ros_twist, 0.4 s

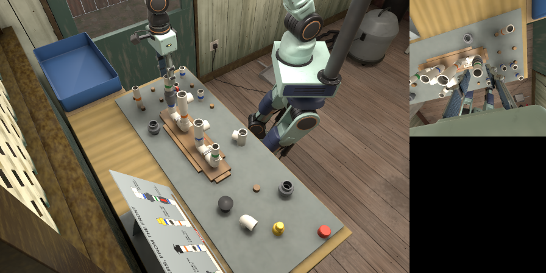R 527 200 245, 0 0 -100, 58 -81 0, 46. Base. Camera 362 1001 926, 3 -61 -79, -100 -3 -1

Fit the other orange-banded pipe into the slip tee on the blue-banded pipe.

twist: {linear: {x: 0.004, y: -0.003, z: 0.070}, angular: {x: 0.00, y: 0.00, z: 0.00}}
gripper: {position: 0.046}
cmd_vel: {linear: {x: 0.000, y: 0.000}, angular: {z: 0.000}}
